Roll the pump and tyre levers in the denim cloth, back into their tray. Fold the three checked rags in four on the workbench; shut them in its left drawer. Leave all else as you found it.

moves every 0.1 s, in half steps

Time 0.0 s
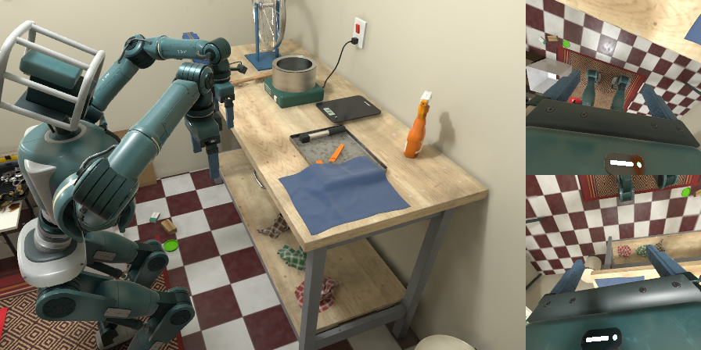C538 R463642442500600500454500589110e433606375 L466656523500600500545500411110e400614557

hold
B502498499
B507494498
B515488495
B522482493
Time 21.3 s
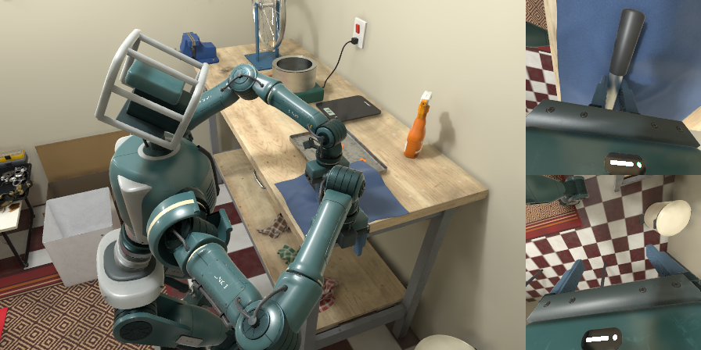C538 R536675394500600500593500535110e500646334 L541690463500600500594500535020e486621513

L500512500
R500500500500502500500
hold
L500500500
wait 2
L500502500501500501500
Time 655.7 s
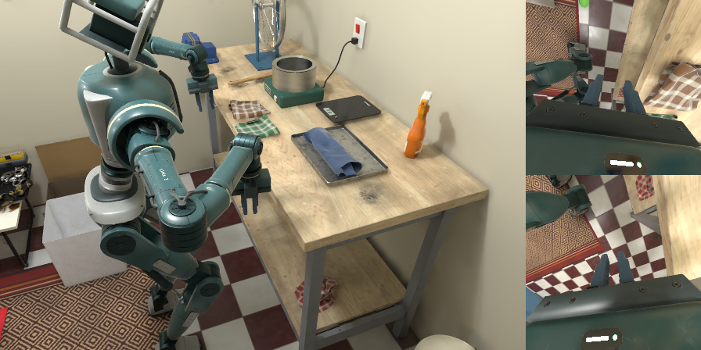C538 R487690451500600500599500517016e461632380 L441687596506600498594495533037e372633634

L465516506501470510500
L467516504501472510500
L477512502501480507500
L487506501501490504500
L494502500501496501500
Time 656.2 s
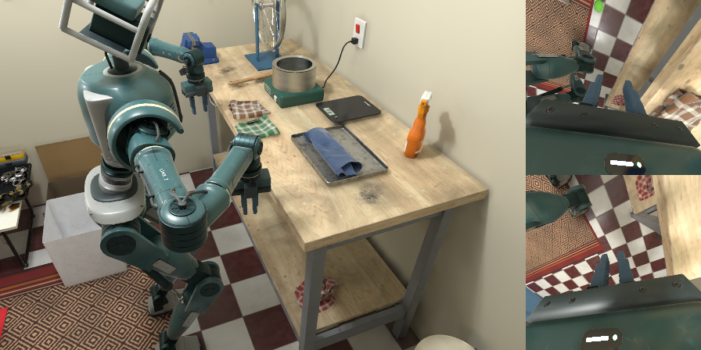C538 R487690451500600500599500517016e461632380 L434690597500600500587500549037e368632633

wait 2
L500500500
hold
R500504500 L500504500
R500510500e501510501 L500510500e499508499
R500518500e501520501 L500518500e499518499
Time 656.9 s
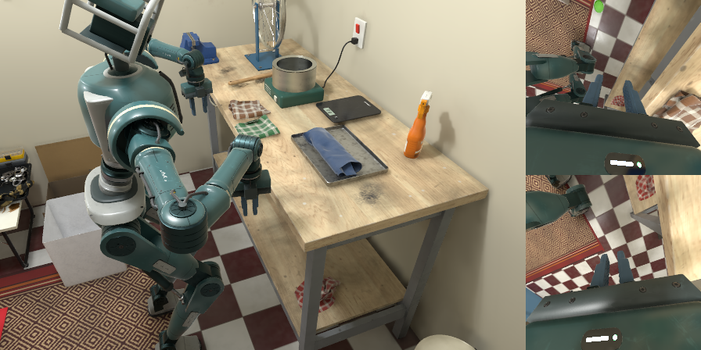C538 R487692451500600500599500517016e461633380 L434692597500600500587500550037e368633633

R500524500e500526500 L500524500e499526499
R500530500e500532500 L500530500e500532500
R500536500e500536500 L500536500e500536500
R500544500e501538501 L500542500e500538500
R500548500e501538501 L500548500e500538500
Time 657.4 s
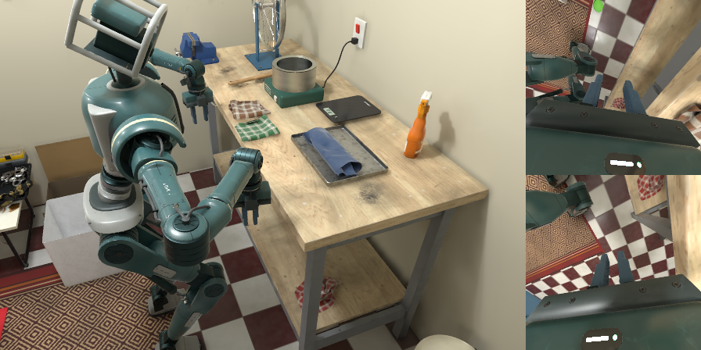C538 R487702451500600500599500517016e461642380 L434702597500600500587500550037e368642633

R500540500e500538500 L500542500e500536500
R500538500e500538500 L500538500e500538500
R500538500e500538500 L500538500e500538500
R501538501e501538501 L500540500e500538500
R500536500e501536501 L501534501e500536500
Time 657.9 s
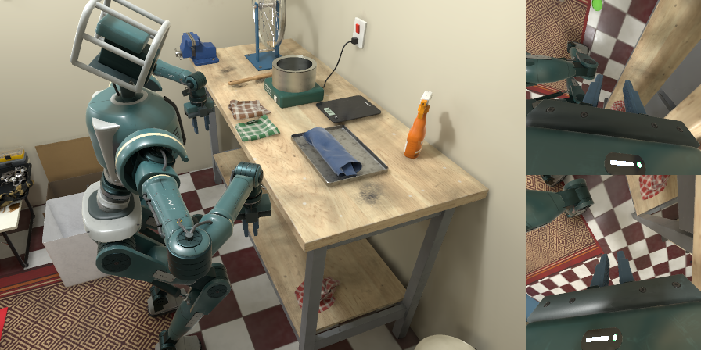C538 R487713451500600500599500517016e461652380 L434713597500600500587500550037e368652633

R500534500e500536500 L500534500e500536500
R499536499e500536500 L500534500e500536500
R500536500e500536500 L500536500e500538500
R500538500e501538501 L500540500e500538500
R500538500e500538500 L500540500e500538500
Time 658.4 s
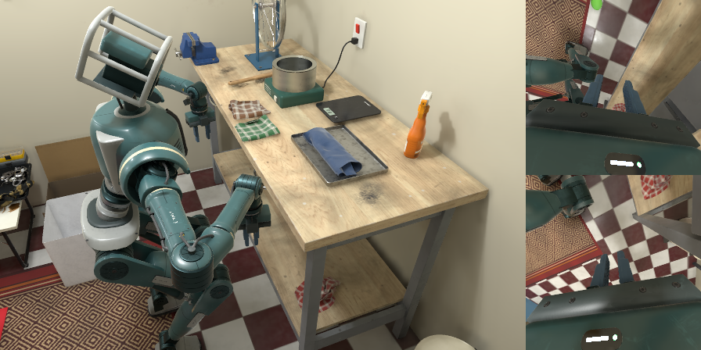C538 R487723451500600500599500517016e461662380 L434723597500600500587500550037e368662633

R500540500e500538500 L500538500e500538500
R500536500e500538500 L500536500e500536500
R500538500e500538500 L500538500e500538500
R499540501e501538501 L500538500e500540500
R501538501e501538501 L499538499e500538500
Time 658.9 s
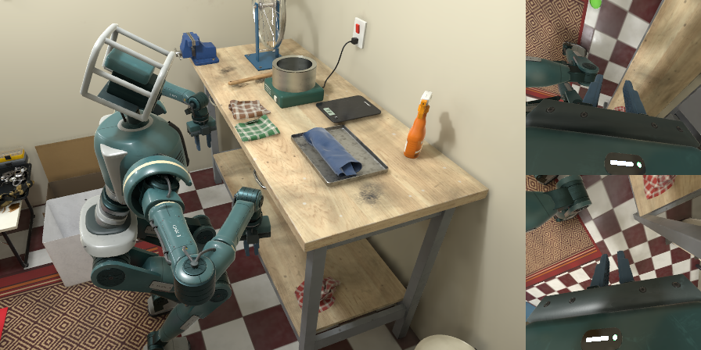C538 R487733451500600500599500517016e461673380 L434733597500600500587500550037e368673633

R500534500e500536500 L500534500e500536500
R499534499e500536500 L500534500e500536500
R500536500e500538500 L500538500e500538500
R500538500e500538500 L500538500e500538500
R500538500e500538500 L500538500e500538500
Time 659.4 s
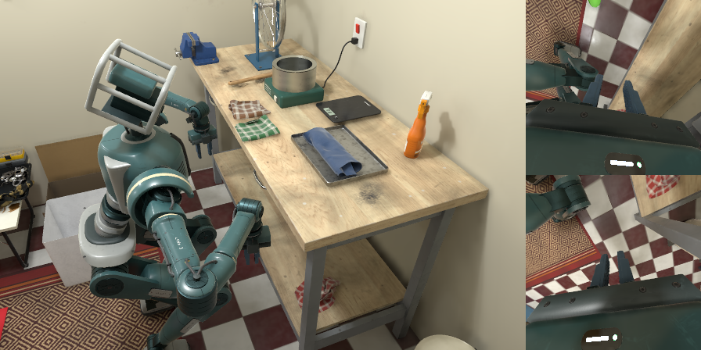C538 R487743451500600500599500517016e461684380 L434743597500600500587500550037e368683633

R500540500e500538500 L500540500e500538500
R500540500e500538500 L500540500e500538500
R500536500e500538500 L500536500e500538500
R500536500e500538500 L500536500e500538500
R500538500e500538500 L500538500e500538500
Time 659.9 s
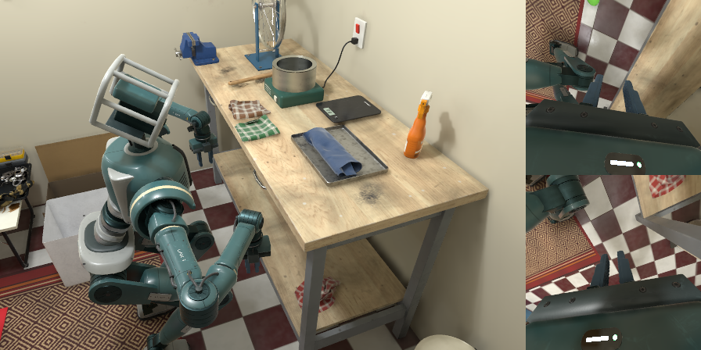C538 R487755451500600500599500517016e461694380 L434755597500600500587500550037e368694633

R500538500e500536500 L500536500e500536500
R500538500e500536500 L500536500e500536500
R500536500e500536500 L500536500e500536500
R500534500e500536500 L500536500e500536500
R500536500e500538500 L500536500e500538500
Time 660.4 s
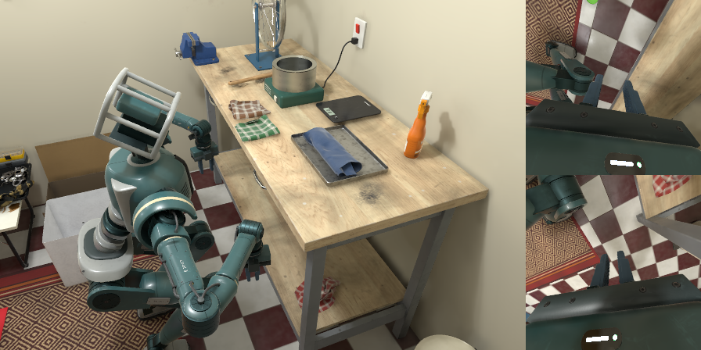C538 R487765451500600500599500517016e461704380 L434765597500600500587500550037e368704633

R500538500e500538500 L500538500e500538500
R500538500e500538500 L500538500e500538500
R500536500e500538500 L500538500e500538500
R500536500e500538500 L500536500e500538500
R500530500e500536500 L500530500e500536500
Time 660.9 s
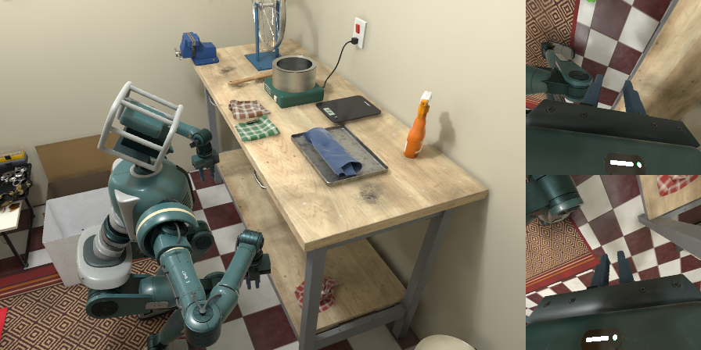C538 R487775451500600500599500517016e461715380 L434775597500600500587500550037e368715633

R500522500e500532500 L500522500e500532500
R500516500e500522500 L500516500e500522500
R500508500e500510500 L500508500e500510500
hold
hold
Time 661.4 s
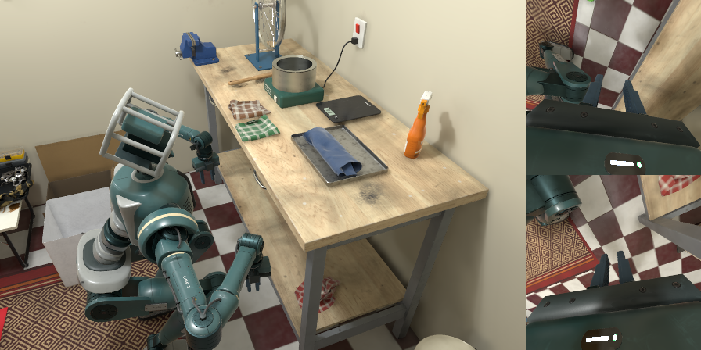C538 R487778451500600500599500517016e461720380 L434778597500600500587500550037e368720633

R503510506500500500524
R505520511497500500500
R511534523
R515548533496500498500
R520560541493500498500
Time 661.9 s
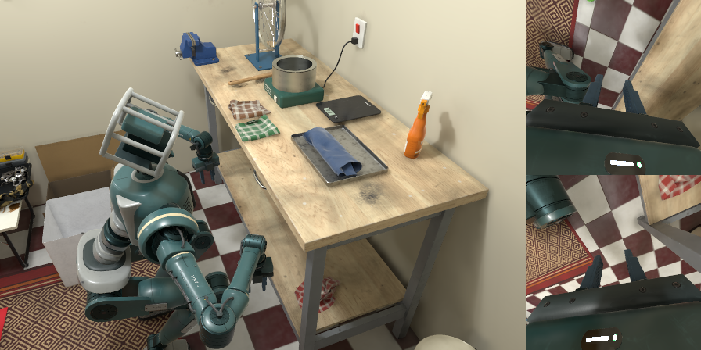C538 R490787457500600497598500517040e469724385 L434778597500600500587500550037e368720633

R522564546493498498500e561538547
R522566546496498498500
R525566546496500498500
R527566543494500497500
R533562540494498497500
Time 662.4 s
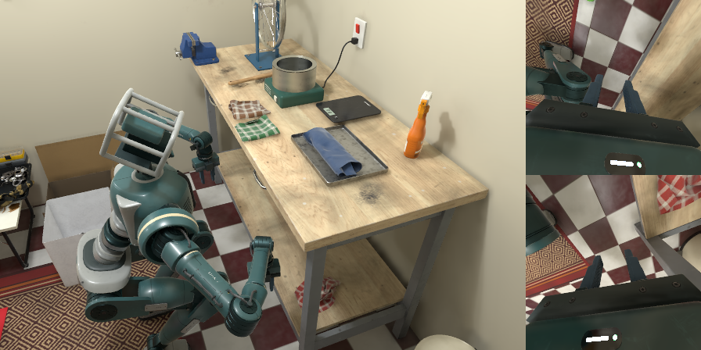C538 R497805469501600492598500518040e483736399 L434778597500600500587500550037e368720633

R539554532494496494500
R543544522496494490500
R548540518497492489500
R551536515497490489500
R551536515497492489500
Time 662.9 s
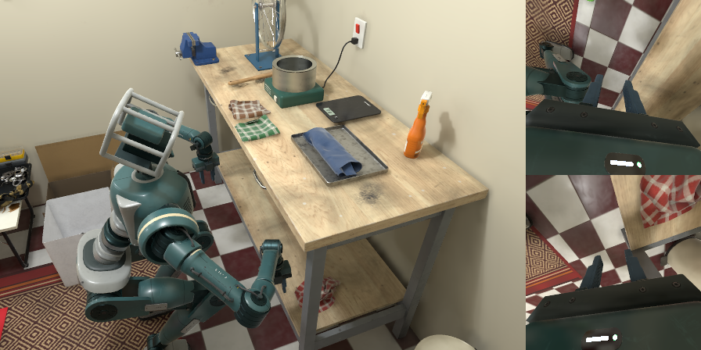C538 R510817475511599488597492525040e489743410 L434778597500600500587500550037e368720633

R551536515496492490500
R552536514497492491500
R551534512499492490500
R548532512497492489500
R541528514497494491500
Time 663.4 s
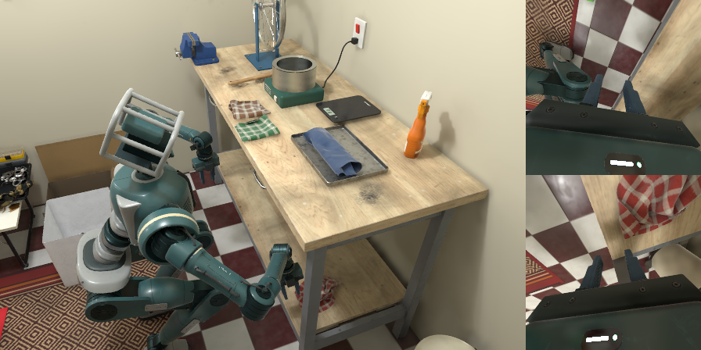C538 R524826479520597486593485532040e492748418 L434778597500600500587500550037e368720633

R528520509497496494500
R518512505499496496500
R508506503
hold
hold
R504502502
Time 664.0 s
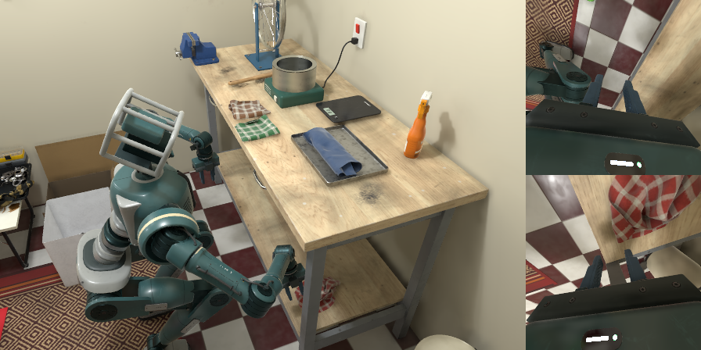C538 R527829480523596486592483535040e493749421 L434778597500600500587500550037e368720633

R510508502
R518514505
R527520508
R531522509501500499500
R534524509
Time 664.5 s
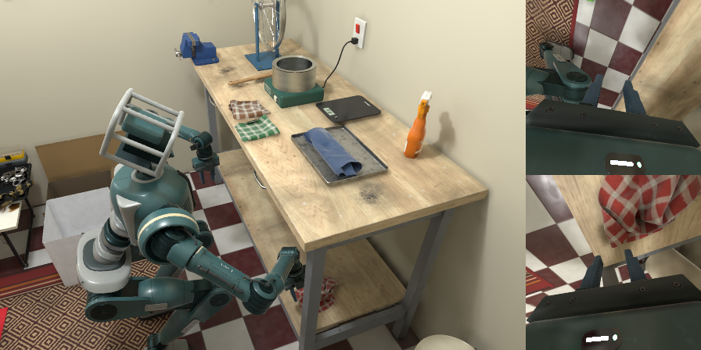C538 R533833482523596486592483534040e494751425 L434778597500600500587500550037e368720633

R534524509
R530522508
R521516505
R513510505
R506504503
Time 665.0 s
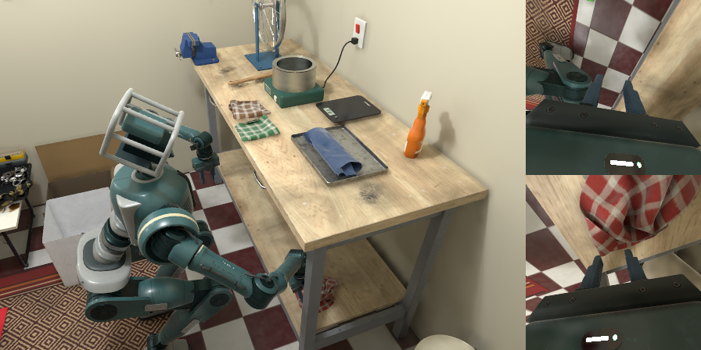C538 R540838483523596486592482534040e494754431 L434778597500600500587500550037e368720633

hold
hold
R501502499501504501494
R501504499500510503500
R501506499501516507500
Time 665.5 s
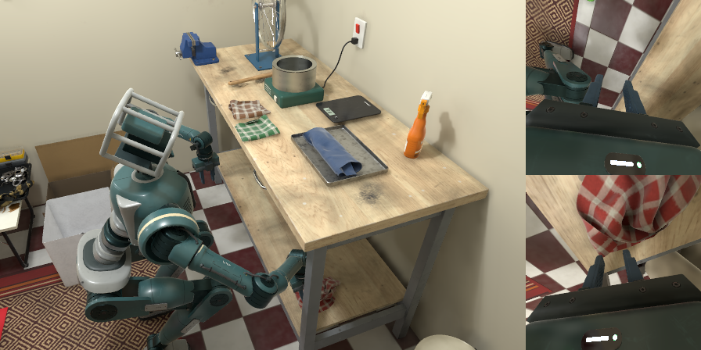C538 R540839484521597486594484530034e494754432 L434778597500600500587500550037e368720633

R501508499503522509500
R503510497503528509500
R503510500503530511500
R503510500504530513500
R503510500503528511500
